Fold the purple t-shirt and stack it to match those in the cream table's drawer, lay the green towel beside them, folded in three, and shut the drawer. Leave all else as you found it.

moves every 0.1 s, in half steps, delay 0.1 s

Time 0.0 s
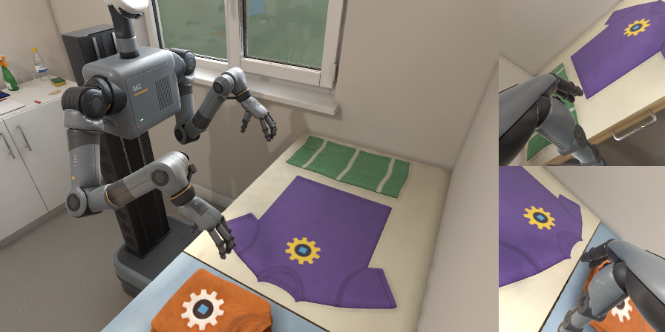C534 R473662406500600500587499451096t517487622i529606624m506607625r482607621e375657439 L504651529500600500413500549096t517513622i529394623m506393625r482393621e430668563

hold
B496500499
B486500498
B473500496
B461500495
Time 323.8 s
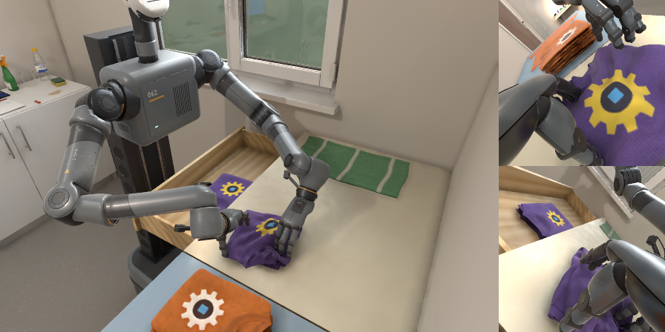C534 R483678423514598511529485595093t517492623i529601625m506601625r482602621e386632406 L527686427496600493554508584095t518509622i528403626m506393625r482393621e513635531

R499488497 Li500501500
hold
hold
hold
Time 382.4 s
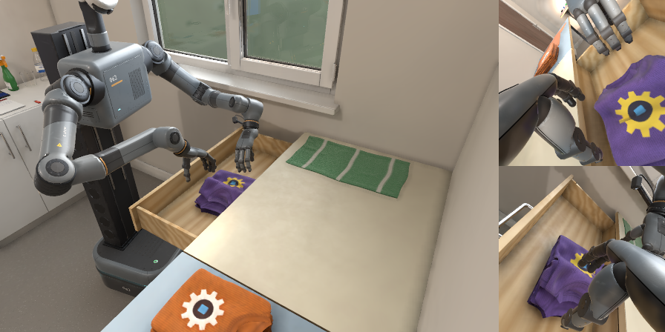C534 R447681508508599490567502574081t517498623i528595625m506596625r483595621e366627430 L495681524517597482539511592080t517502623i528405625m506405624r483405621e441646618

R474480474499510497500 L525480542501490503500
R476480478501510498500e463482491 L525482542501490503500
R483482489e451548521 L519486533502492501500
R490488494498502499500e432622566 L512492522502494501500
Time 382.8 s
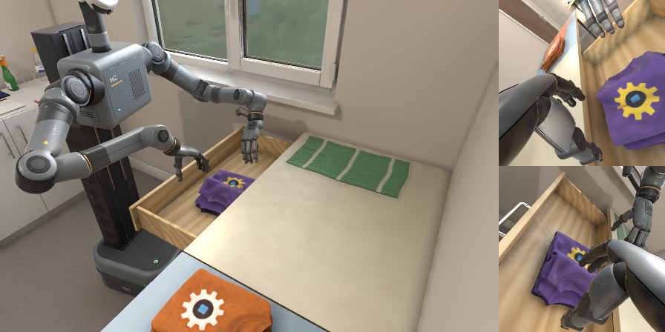C534 R442677503509599489572501569081t517498623i528595625m506595625r483595621e358622427 L501677533517597483531511594080t517502623i528405625m506405624r483405621e441644623

R491490492499502497500e421664620 L511492516502496501500
R489494484498506499500e429656656 L511492516502496501500
R487496483497506501500e450620660 L508492517500496500500
R490498486497504501500e472574629 L508496514500496500500
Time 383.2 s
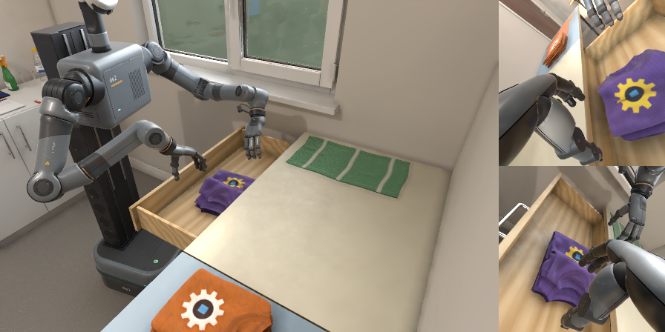C534 R440674500510599490574499567081t517498623i528595625m506595625r483595621e342652450 L503675537517597485528510595080t517502623i528405625m506405624r483405621e441643625

R494500494e491534570
R498500499499502502500 L503498499
hold
R500500500
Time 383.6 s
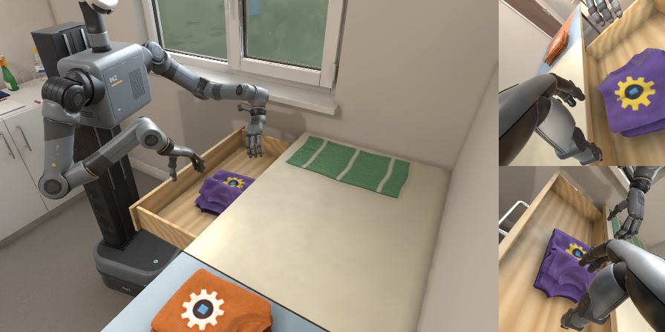C534 R439674499510599489576500565081t517498623i528595625m506596625r483595621e338661467 L504674538517597485527510596080t517502623i528405625m506405624r483405621e441643626

R502502504500498500500t500505500i500495500m500496500r500495500 L497502498500502500500t500494500i500504500m500505500r500505500
R509506513499496502500t500506500m500495500 L491506487500504500500
R518510521501492503500i500495500m500495500r501494500 L486510477501506498500t500494500i500504500m500506500r500505500
R525516528503488502500t500505500i500495500m500495500r500495500 L481516467501508498500t500495500i500505500m500505500r500505500
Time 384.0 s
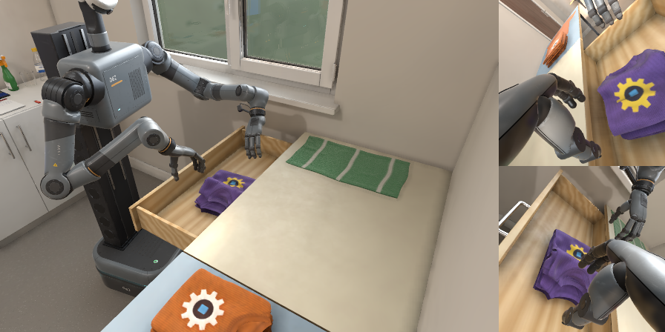C534 R440675501509599489574501567072t517503624i528590625m506592625r483591621e340661467 L503675536517597485529510595072t517497623i528409625m506409624r483409621e441643625

R529518533503486502500t500501500i500499500m500499500 L475518461501510498500
R530518535503486502500t500508500i500496500m500498500 L476518459502510497500t500494500r500503500
R530518535503486502500t500501500i500499500 L476518459502510497500t500499500
R529518537503488502500t500505500i500497500m500498500 L475518458501510498500i500501500
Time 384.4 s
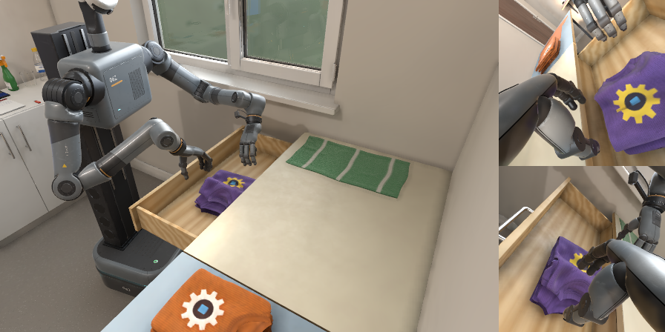C534 R446679508508599492567501574064t517508624i527587625m506589625r484587621e348663467 L498679527517597485536508593062t517492623i527413625m506413624r484413621e442645621

R530518535502488504500t500499500i500499500m500498500 L475520458501510498500
R530518535502486504500 L476520459502512497500
R530520535503486502500i500501500 L475518458502512497500
R528520534503486502500e537504516 L475518461501510498500
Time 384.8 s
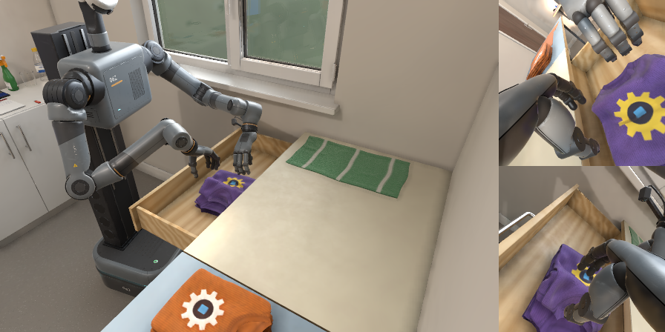C534 R452683516506600494559502581061t517508624i527585625m506587625r484587621e358663468 L493683518518597485544506590063t517492623i527414625m506413624r484413621e443646615

R526520533503486502500 L477520462501510498500
R522526528503488502500 L481524467501510498500
R517532518503492502500 L486532474501508498500
R511538512 L489538484
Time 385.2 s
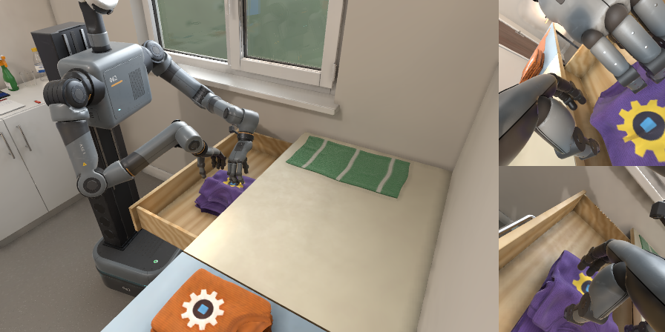C534 R458689523504600496551501586062t517508624i527586625m506587625r484587621e366664471 L488689510518597485550504586063t517492623i527414625m506413624r484413621e444647609

R506544509 L492544490
R502548504 L496548495
R502548501 L498548499
R500544500 L500544500
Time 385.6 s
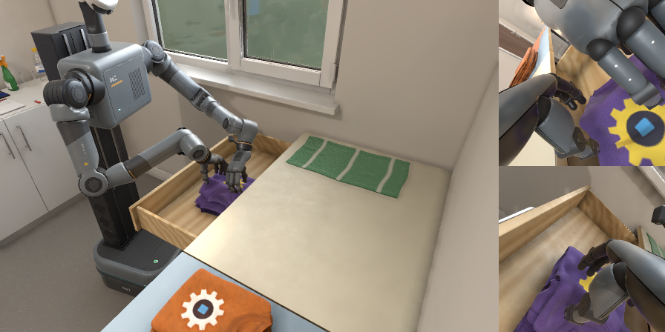C534 R459698524504600497550501587062t517508624i527586625m506587625r484587621e366664472 L487698508518597485551504586063t517492623i527414625m506413624r484413621e442649606

R499536502 L500536500
R500526500 L500528500
R502516501 L500518500
R500508500
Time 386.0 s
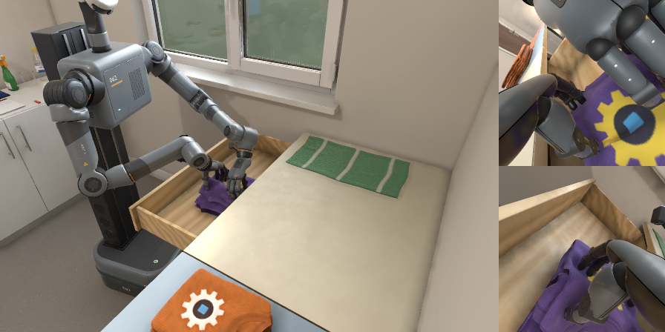C534 R459705525504600497550500587062t517508624i527586625m506587625r484587621e365664472 L487706508518597485551504586063t517492623i527414625m506413624r484413621e441650604

hold
hold
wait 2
R500502500 L500502500
R500504500 L501504498
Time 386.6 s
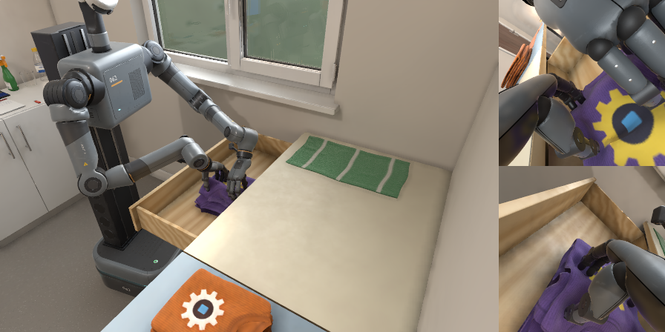C534 R459706525504600497550500587062t517508624i527586625m506587625r484587621e365664473 L487706508518597485551504586063t517492623i527414625m506413624r484413621e441650604

R500504500
R500504500 L500504500
R500504500 L500504500i500501500
R500504500 L500504500
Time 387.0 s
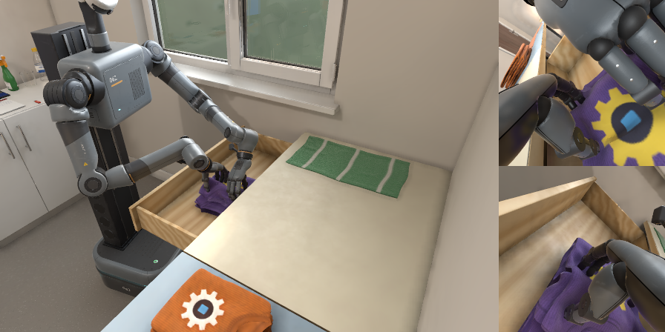C534 R459707525504600497550500587062t517508624i527586625m506587625r484587621e365664473 L487707508518597485551504586063t517492623i527414625m506413624r484413621e441650604

R500504500 L501504498
R500504500
R500504500 L500502500
R500504500 L500502500
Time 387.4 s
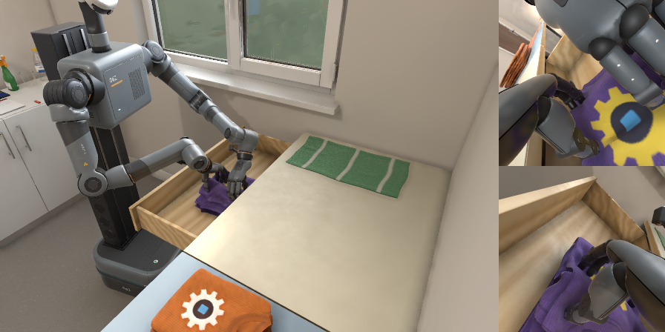C534 R459708525504600497550500587062t517508624i527586625m506587625r484587621e365664473 L487708508518597485551504586063t517493623i527414625m506413624r484413621e441650603

Rt500499500
hold
Lt500500501
Li500499500
Ri500499500
Rm500499500 L500502500t500501500
R501504498 Lt500497500i500503500m500501501r501506500
L501504498t501491499i500506500m500503500
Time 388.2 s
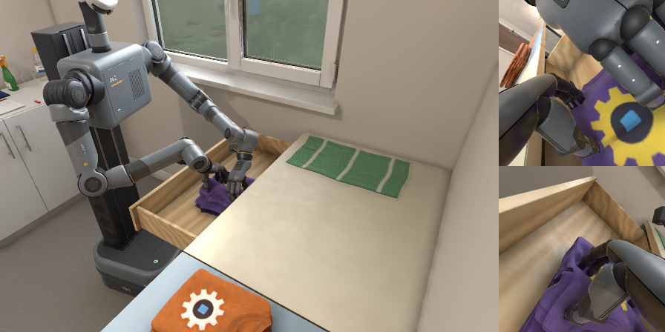C534 R459708525504600497550500587062t517507624i527586625m506586625r484587621e365665473 L487708508518597485551504586063t517493624i527414625m506413624r484413621e440650603

R500502500 Lt501485499i499509500m500505500
Li499508500m500505500r500503500
Lt500493500i499507500m500505500r501506500
Li500505500m500505500r501508500
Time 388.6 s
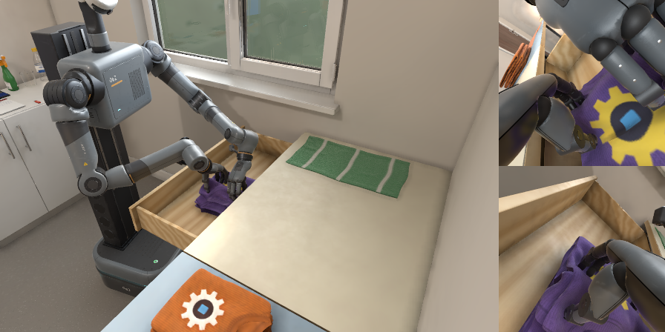C534 R459708525504600497550500587062t517507624i527586625m506586625r484587621e365665473 L487708508518597485551504586046t517482623i527421625m506417624r484419621e441650603

Li500504500m500505500r501507500
Lt500500499i500504500m500504500r501506500
Lm500503500
Lr500503500
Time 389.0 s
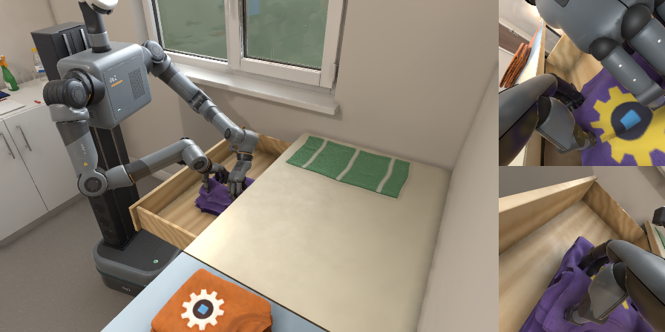C534 R459708525504600497550500587062t517507624i527586625m506586625r484587621e365665473 L487708508518597485551504586041t517481624i526424625m506423624r485428621e441650603

hold
Rm500500499 Lt500500501
Rt499499500i500501500m500501499r500501500
R499502497t499492500i501507500m500508499r499506500 Lt500504502i500497501m500496501r500495501
R499504497t500485500i501515500m500515500r499511500 Lt500517502i501484502m500483502r498480503
R499504497t500479497i502520498m500522500r499516500 L498502499t500527499i502476500m500472500r498474502
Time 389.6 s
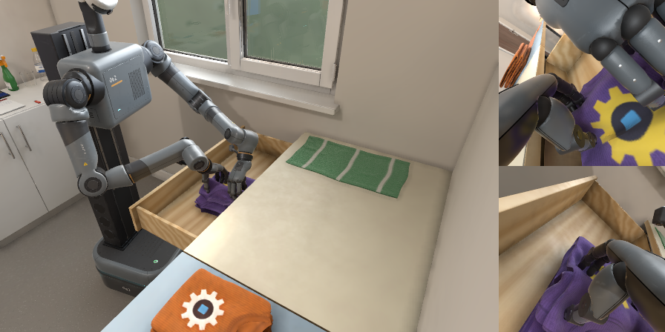C534 R459708524504600497550500587065t516506624i527587625m506588624r484588621e365664473 L487708508518597485551504586042t517482624i526424625m506424625r485430621e441650603

R498502499t501479494i502519496m500523498r499515500 L498502496t500527497i502476498m500475500r498476500
R498502499t501492498i502514495m500518498 Lt500522494i502479494m500484498r498481497
R499502497t501500500m500511498 L499500497t501516495i502485495r499487498
R499502497t500504502i500502499 Lt501511496i501495498
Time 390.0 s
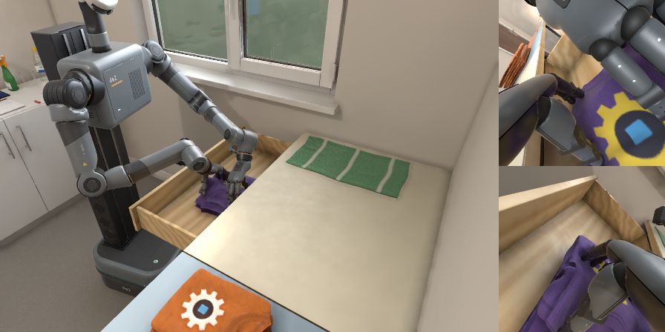C534 R459709524504600497550500587096t517483620i529610622m506614623r482606621e364665472 L487708507518597485551504586096t517510623i529396624m506395625r483401623e440651603

R498502499i500497501m500499500 L499500497i500499500
R498502499i499494502m500497501 L499500497t500502499i500503501
R498502496i499492503m500495502 L499500497t500498500
R498502496i499491503m500494502 L499500497t500497501
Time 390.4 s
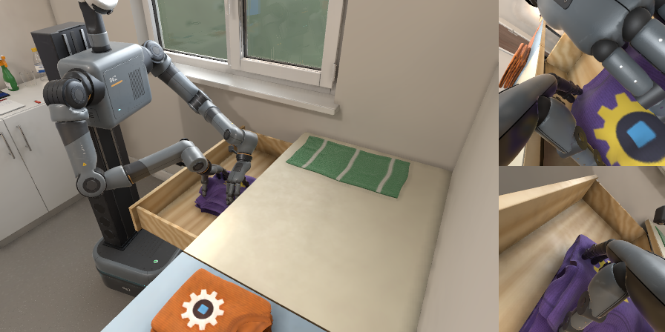C534 R459709523504600497550500587096t517486622i529610621m506617622r482607621e364664472 L487708507518597485551504586096t517521619i529393623m506393624r482393621e440651603

R498504496i499491503m500493502 L498502496t500494502
Ri499490503m500493501 L498504496t500495502
R498504496i499490503m500493501 L499504497t499495502
Ri499491503m500493501 L499504497
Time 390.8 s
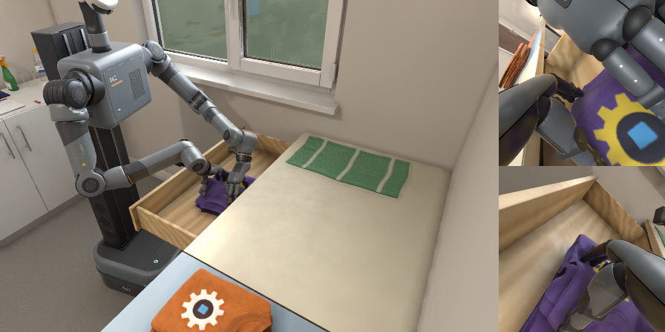C534 R458709523504600498550500587096t517487622i529603624m506611624r482607621e363664472 L486709506518597485551504586096t517516621i529397624m506393624r482393621e440651602

R497504493i499491502 L498506496t499497501
Rm500496501 L499504494t500497501
R497506493 Lt500496501
R497506493497500501500 L499502494
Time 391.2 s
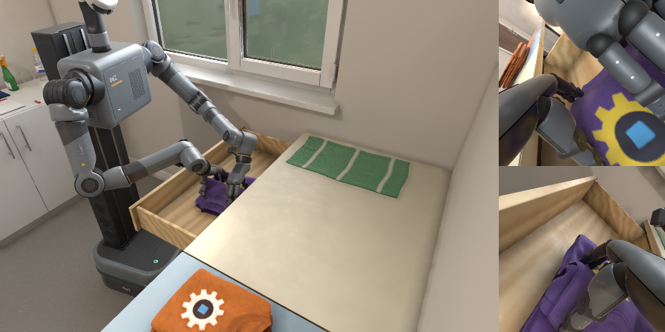C534 R458709523505600498550499587096t517487622i528598626m506606625r482607621e363664472 L486709506518597485551504586096t517515621i529397624m506393624r482393621e440651601

L498504496
Lt500496501
R499504497m500499500 Lt501496501
Lt501496501
L500502500t501496501
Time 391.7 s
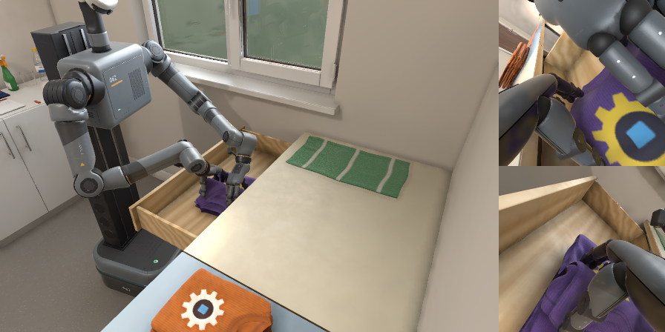C534 R458709522505600498550499587096t517487622i528597626m506606625r482607621e362664471 L486709505518597485551504586096t516512622i529397624m506393624r482393621e440651601

Lt501496501
hold
Rm500500501 Lt501496501
Rm500500501 Lt501497500
Rm500501500
Rm500500499
Lt502498500
Lt502498501
hold
Lt501498501
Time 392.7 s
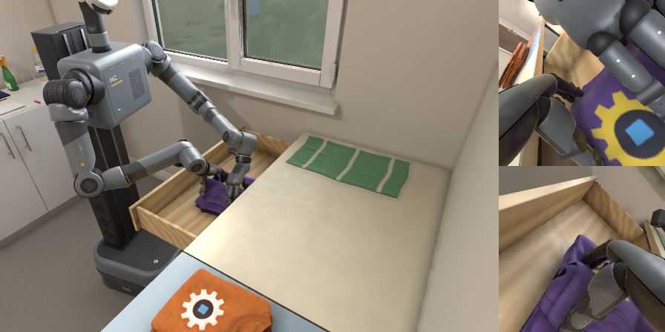C534 R458709522505600498550499587096t517487622i528597626m506607624r482607621e362664471 L486709505518597485551504586096t517510622i529396624m506393624r482393621e440651601

hold
Rm500501500
hold
hold
Rm500500501
hold
hold
Rm500501500
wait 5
Rm500501499
hold
hold
hold
Ri499494501
hold
hold
hold
Rm500500501
hold
hold
hold
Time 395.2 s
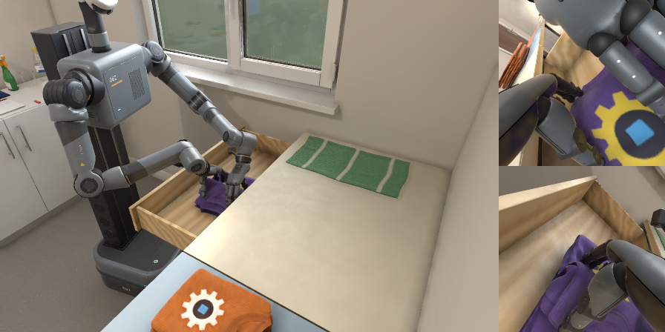C534 R458709522505600498550499587096t517487622i528597626m506607624r482607621e362664471 L486709505518597485551504586096t517510622i529395624m506393624r482393621e440651601

hold
hold
Rm500500499
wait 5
Lt502499500
Rm500500501
hold
hold
hold
Lt501498500
hold
Lt501498501
hold
R498496499 L499494502
R498478499m500500499 L497476505t501498500
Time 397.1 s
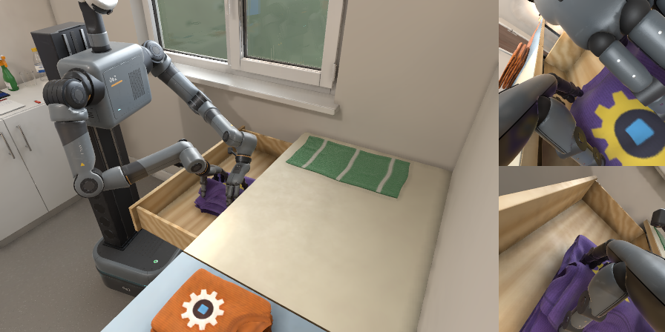C534 R458709522505600498550499587096t517487622i528597626m506607625r482607621e362664471 L486709505518597485551504586096t518510622i529395624m506393624r482393621e440651601

R495458497 L495456511
R486440491i500503500 L497438519t500502500
R480432487i501511498 L501430529t499504500
R476434482i501513497 L501432536
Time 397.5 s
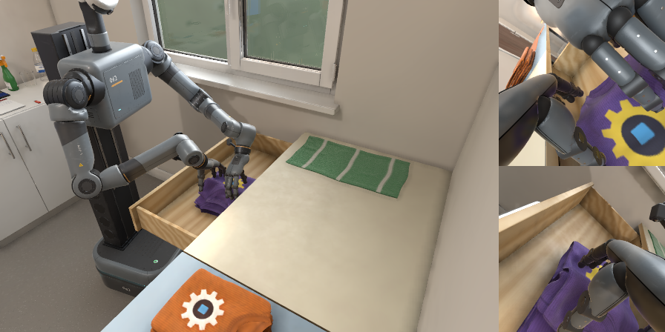C534 R456699521505600497550500587096t517487622i528594626m506607624r482607621e362664469 L485698508518597485551504586096t518509622i529395624m506393624r482393621e441650606

R473438476 L506436542t499503500
R470440469 L510440547
R467444462i500502499e479492482 L516444553
R466448457e476492482 L521448556500500504500
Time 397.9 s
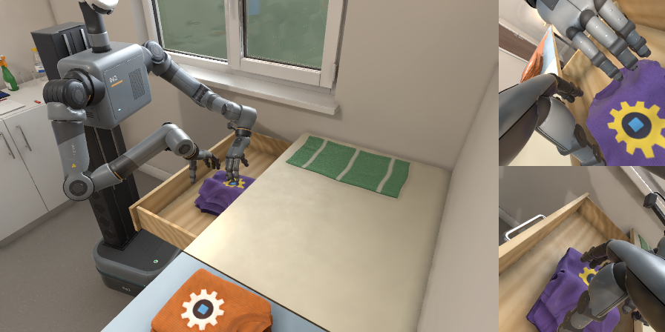C534 R449685515505600497550500586096t517487622i529605624m506607624r482607621e358662465 L487685518518597484551504586096t517513622i529395624m506393624r482393621e442647614

R468452454i500501500e475490479 L527454558500500507500
R468456449e476488478 L532458558500502507500
R469458445e476486478 L536458559500502507500
R469458445e475486479 L536460559500500507500
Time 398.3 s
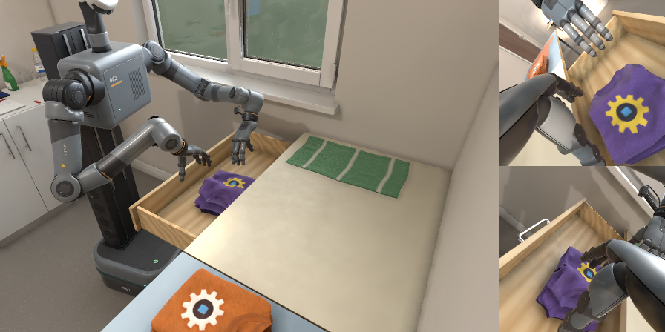C534 R442675504505600497550500586096t517487622i529607623m506607624r482607621e352660460 L493675531514598484552507585096t517513622i529395624m506393624r482393621e444643622

R471460448 L535462558500500507500
R473464452 L531466553500500507500
R480472461 L525472542500500507500
R485480471 L519480529
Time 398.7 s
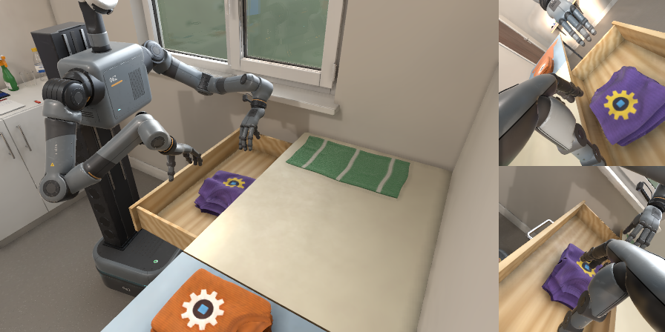C534 R436666493505600497550500586096t517487622i529606623m506607624r482607621e347657456 L499666543509598483551510585096t517513622i529395624m506393624r482393621e446638626

R492488483 L511488516
R497494493
hold
hold
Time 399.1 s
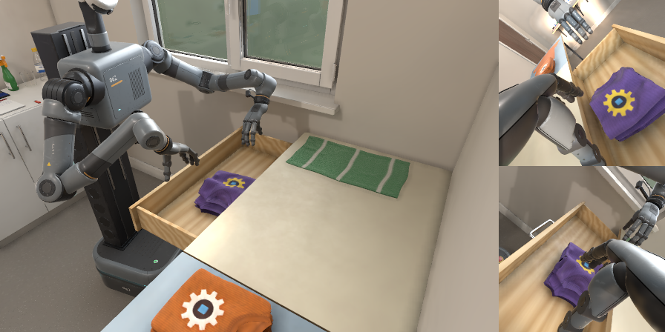C534 R435664490504600497550500586096t517487622i529606623m506607624r482607621e345656455 L501664546508598484551510585096t517513622i529395624m506393624r482393621e447636627

hold
R504504500500504500500 L496504500501502503500t500492502i499506501m500506500r501506500
R510506504503512499500 L490510501t500486502i499511501m500512500r501512500
R516508505503520499500 L485514502500500504500t500485501i499511500m500512500
R519510507503524499500 L479518503498500506500i499508499m500512500r501510499
